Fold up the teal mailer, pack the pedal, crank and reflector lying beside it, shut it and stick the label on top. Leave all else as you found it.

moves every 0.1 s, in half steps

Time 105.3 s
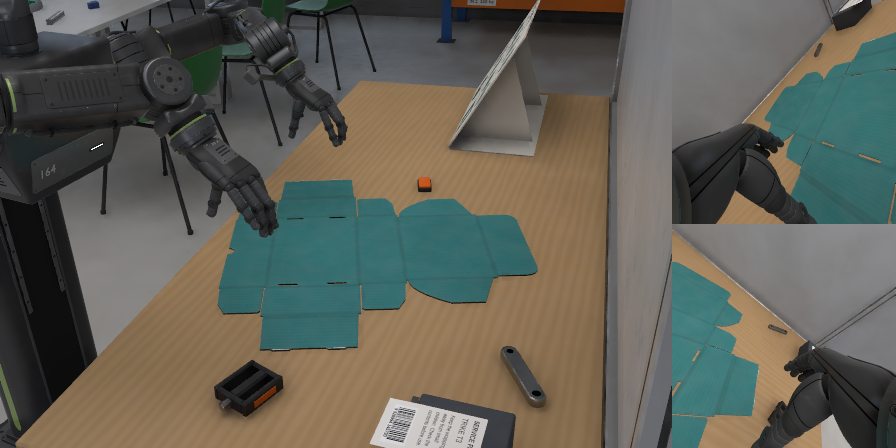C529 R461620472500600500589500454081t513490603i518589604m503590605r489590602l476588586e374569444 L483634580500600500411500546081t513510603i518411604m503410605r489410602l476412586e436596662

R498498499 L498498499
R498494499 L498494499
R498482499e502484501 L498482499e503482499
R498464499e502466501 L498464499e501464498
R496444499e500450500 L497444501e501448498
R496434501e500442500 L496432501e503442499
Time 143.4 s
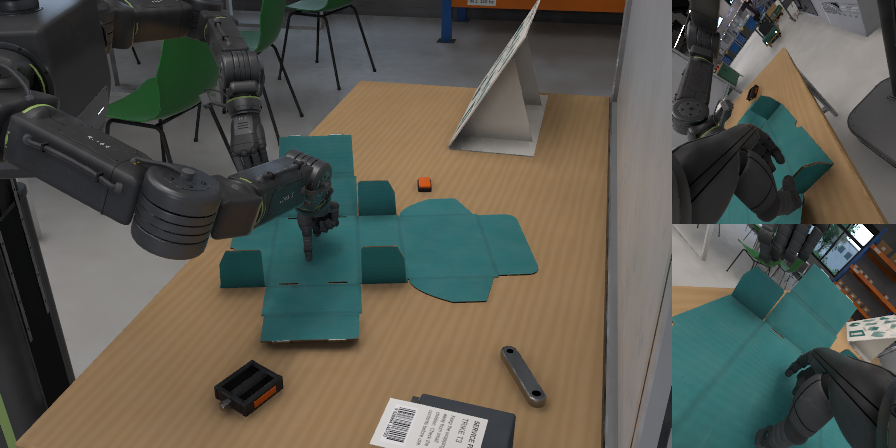C529 R482665529500600499515501599048t513499604i512582604m505537563r492534556l482533550e446602444 L453646560514599508501491600009t515476590i514445591m505463562r492466555l482467550e423588647

hold
hold
L502514501
Ri500493501 L504530501
L504542501
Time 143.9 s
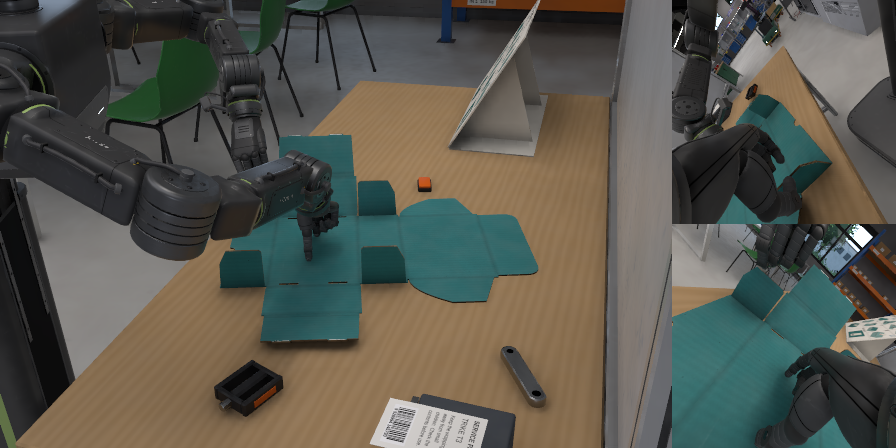C529 R482665529500600500515500599048t513499604i512581605m505537563r492534556l482533550e446602444 L453647560514599508501491600010t515477591i514444591m505463562r492466555l482467550e423589647

Ri500493500 L504546499
L503542497
L502536494
Ri499492501 L499526496
L499514496
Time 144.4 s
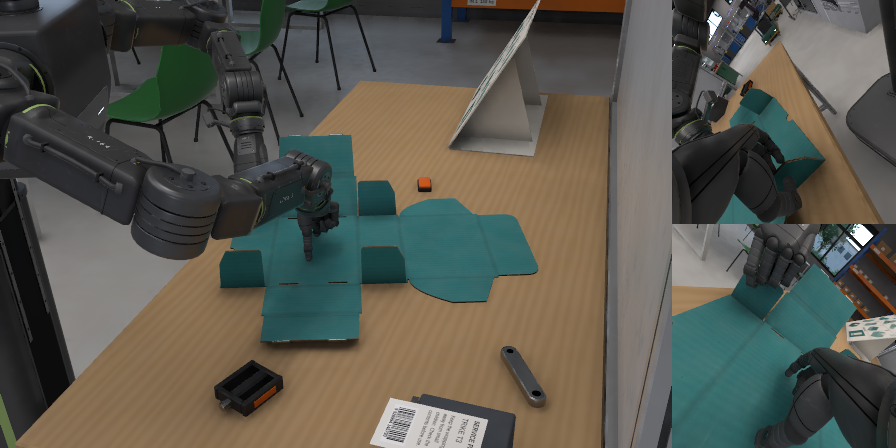C529 R482665530500600499515501599048t513499604i513581604m505537563r492534556l482533550e446602444 L454655560514599508501491600010t515477591i514444591m505463562r492466555l482467550e424593646

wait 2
Ri500491501
hold
Lt500497500i500502500
Lt500495500i501505500
hold
Li501505500
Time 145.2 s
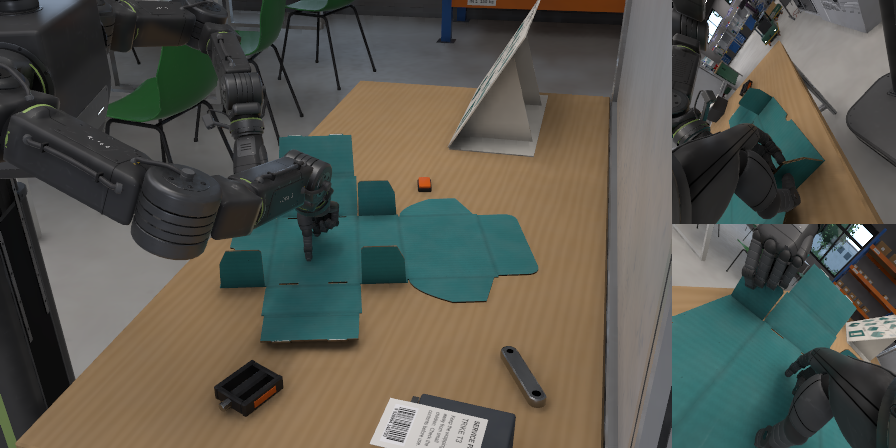C529 R482665530500600499515500599048t513499604i513581604m505537563r492534556l482533550e446602444 L453656559514599508501491600004t515473591i515448591m505463562r492466555l482467550e424593646

Li500505500
Lt500499500i500505500
Ri499490501 Lt500498500i500505500
Lt500497500i501505500
Ri500490501 Lt500500499i500502500
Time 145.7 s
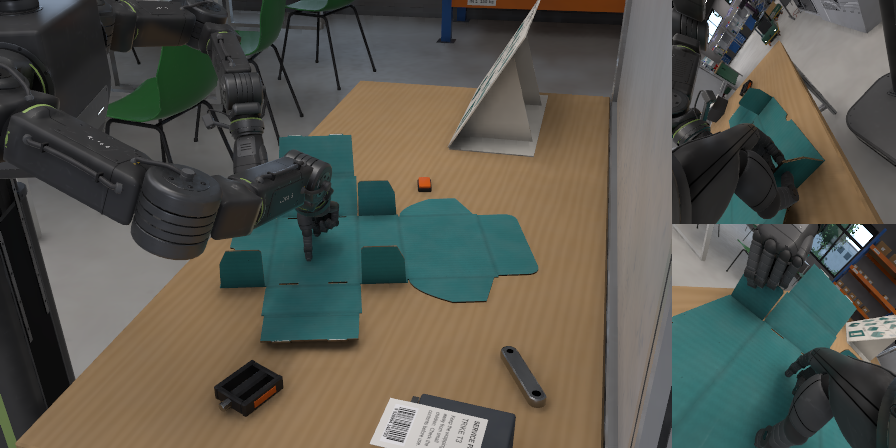C529 R482665530500600499515500599048t513499604i512581604m505537563r492534556l482533550e446602444 L453656559514599508501491600000t515471591i516454592m505463562r492466555l482467550e424593646

Lt500497498i500503498r500500499l500500499
Lt501491494i501507494m500500498r500500498l501500498
R499520497 Lt502485491i503512490m500500497r500500497
Lt502485491i502512491l501500498
Lt502484491i500513491m500500497r500500498l501500498
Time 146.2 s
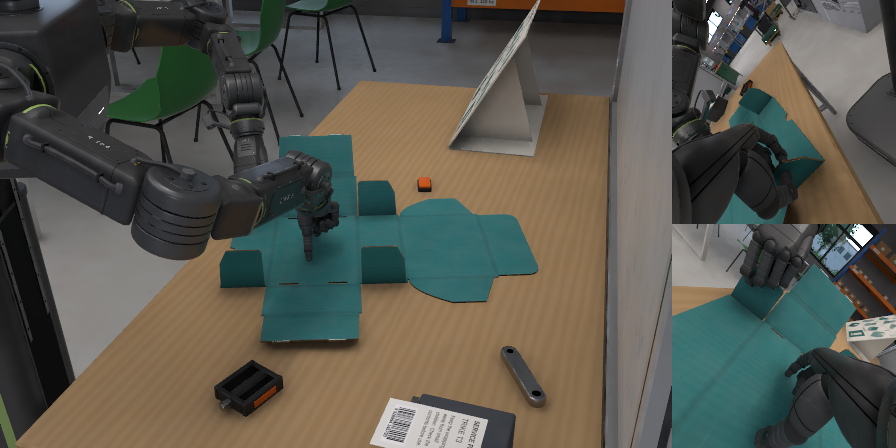C529 R482665530500600500515500599048t513499604i513581604m505537563r492534556l482533550e446602444 L454656559514599508501491600000t514469589i517457590m505463560r492466553l483467548e424593646

Lr500500498
Ri500490502 Lm500500497r500500498l500500498
Lr500500498l500500498
Ri500489501 L504498499
L517490500501500504500m500500498r500500498l500499498
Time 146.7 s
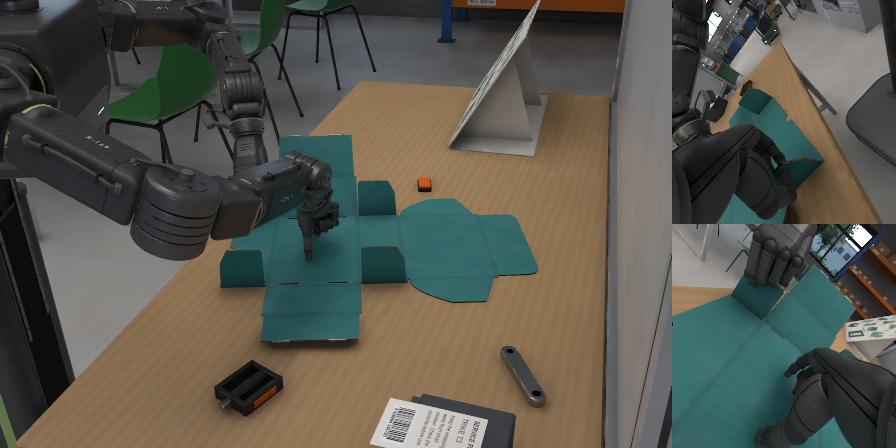C529 R482665529500600500515500599047t513499604i512581605m505537563r492534556l482533550e446602444 L453656559514599508501491600000t514469590i516458590m505462557r492467550l482467545e424593646

L534482500500500506500
L549478499499500508500e527480484
L558480498499498508500m500500498r500499499l500499499e530482481
L563486497501498509500e530488481
R496520499i502491501 L565490498502498507500
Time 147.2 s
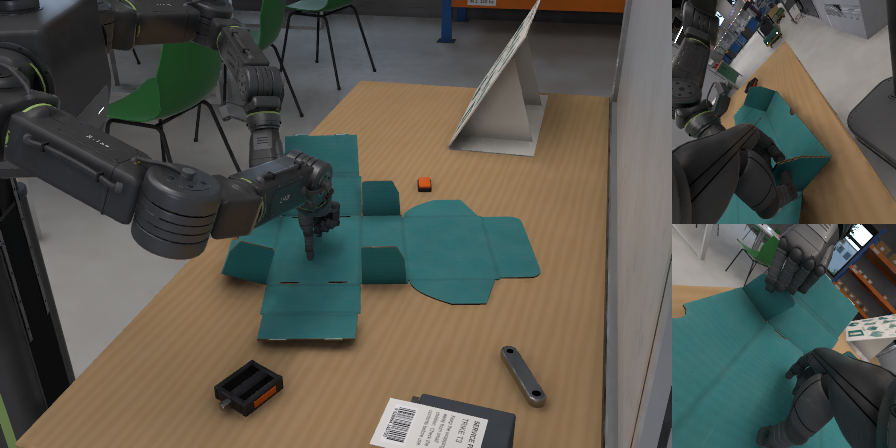C529 R483665530500600500515500599045t512501604i511579604m505537563r492534556l482533550e446602444 L460653559510599508501492600000t515469590i516457591m505462555r492466548l482466543e428591643

L565500498502498507500m500500498r500499499l500499499
Ri503492501 L566510499500498506500
L564520500499500508500
L561530501501500509500
Ri504493501 L556538499501500509500r499499500
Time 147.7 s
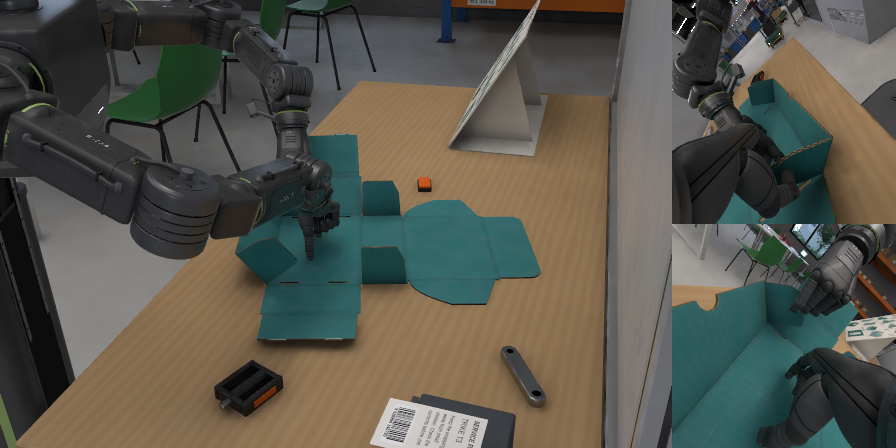C529 R483665529501600500516500599045t512501603i511579604m505537563r492534556l482533550e446602444 L473653559503600508501492600000t517469590i516457590m505461552r492465547l482465542e434592638

L549544499502498507500
Ri504493502 L534538500
Ri504494502
hold
L501516503
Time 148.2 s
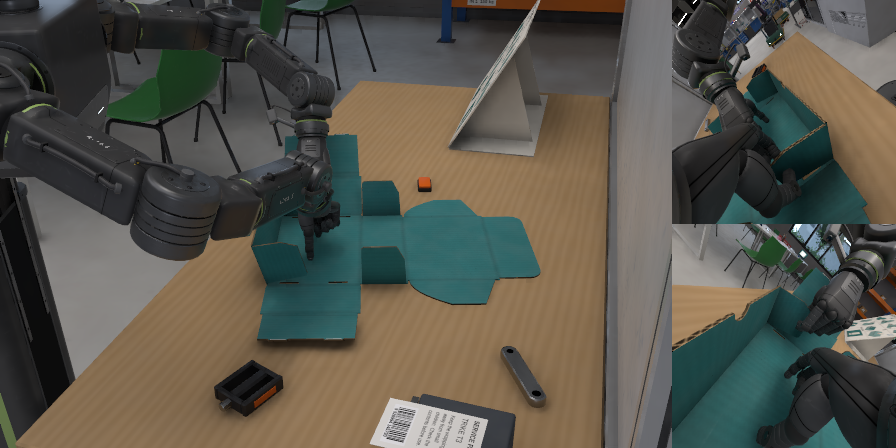C529 R483664529501600500516500599044t513501603i512579605m505537563r492534556l482533550e446602444 L479657559499600509501491600000t518470590i516458590m504461551r491464547l482465542e437594634

Ri503495501
L499514502
hold
Rt499507501i503496501
Lt498487493i502509494
Ri504496500 L497512501t499496498i500503498m500500501
R496520501i504497500 L496510501t500501500i500499500
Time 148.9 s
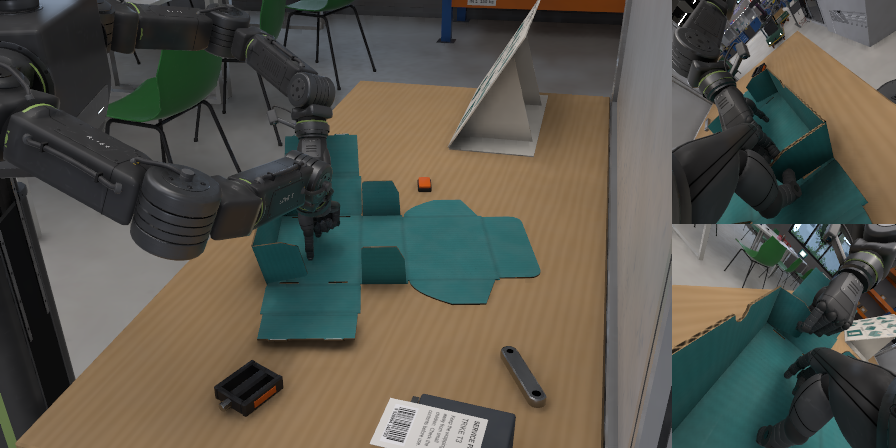C529 R483664529501600500516500599044t513501604i513579605m505537563r492534556l482533550e446602444 L479657559499600509501491600000t518470589i516458590m504461551r491464547l482465542e437594634

Rt500507500 L493506502t500501500m500500501
Ri503498500 L493500502t500502500i500498501
Ri502498501 L494488500t500502500i500497500
R494514500i502499501 L494476500t499506501i499491501m500500502r500500501l500501502
R494506500i501499501 L496460501t498504501m501502506r501503503
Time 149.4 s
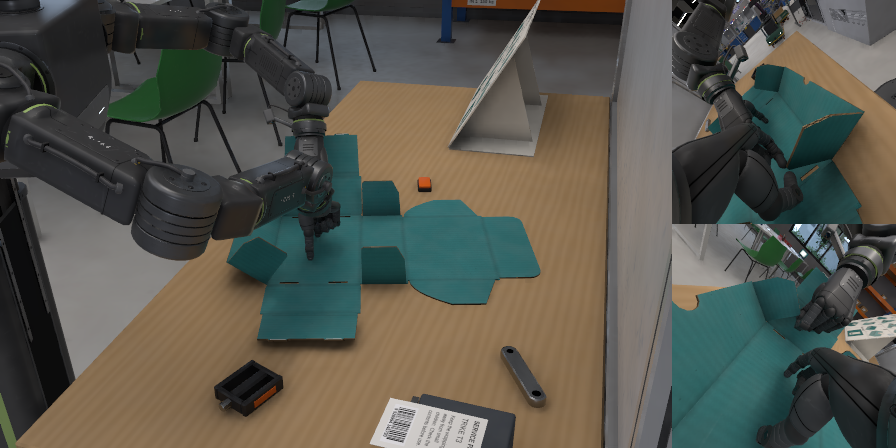C529 R483664529500600500516500599044t513501603i514579605m505537563r492534556l482533550e446602444 L478656559500600509501491600006t518475590i516451590m504461553r491465548l481465543e437594635

R496494501 L496444501t498501500i499494501m501501506r500502505l501502505e498470510
R496468501 L498426499t498499500i499497501m501502507r500501503l500501503
R496444501i501499500 L496420499m500500505r500500502
R496442499t500497501i499501500 L496436499t499500500m500500504r500500502l500500501
Rt500492500i498502499 Lt499500500
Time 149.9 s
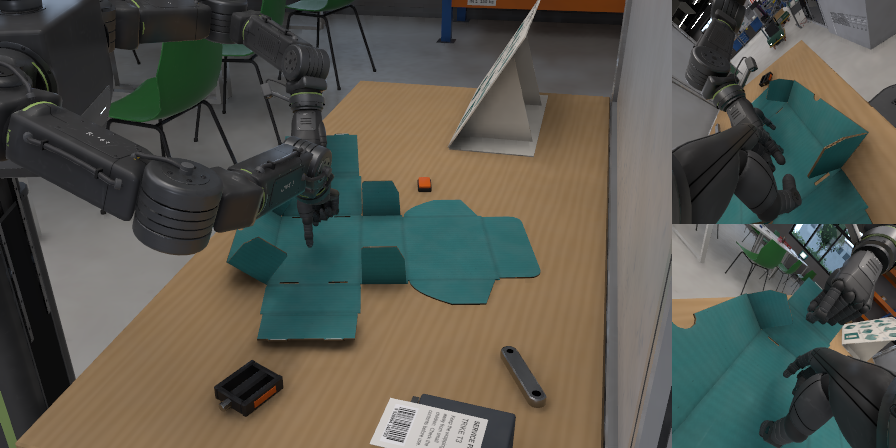C529 R482658529500600500515500599041t513505604i514579605m505537563r492534556l482533550e446599442 L478643559500600509501491600008t515475590i515446592m505463562r492467553l481467547e436588637

Rt500492500 L498484499m500500501r500500502l501500501
Lr500500502l500500501
Rt500497500 Ll500500501
Ll500500501
hold
Ll501500501
L496500499
L494500500
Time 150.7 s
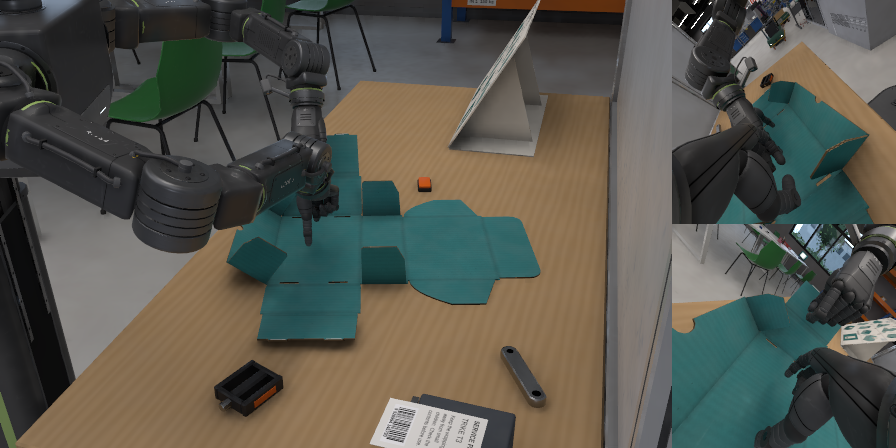C529 R482657529500600500515500599048t513498604i513580604m505537563r492534556l482533550e446598442 L478642559500600509501491600008t515475590i515446592m505463562r492467555l482467549e436587637

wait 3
L498500499
hold
hold
R498456499t500503496i500494493 L504494478497494501500t499506500i499494500
R496416492t500509490i500489487e504456484 L511488457496488501500t499511501i499489500
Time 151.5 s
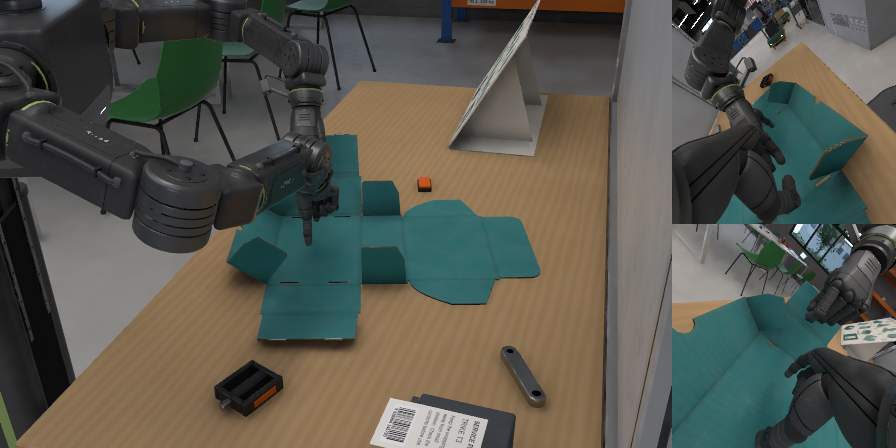C529 R482656529500600500515500599046t513499603i513578603m505537563r492534556l482533550e447598442 L478642559500600509500491600010t514476590i515445592m505463562r492467555l482467549e436587637

R496392464504500499500t500511487i500490488e491446461 L516484440494484500500t498515502i498485500
R495402432507498498500t500509494i500499500 L516484433492482499500t499516507i499483507
R493434397511500498500t500511499i501491499m500500498r500500498l500500499 L511488429492486499500t499515511i499486513
R493466374513500498500t500500498i500498498m500499500r499500500l501500500 L508494426492490497500t500512510i500492510
R492490359515500499500t500504498i500496499m500500499r500500499l500500499 L506500426494494498500i500496504e534504455
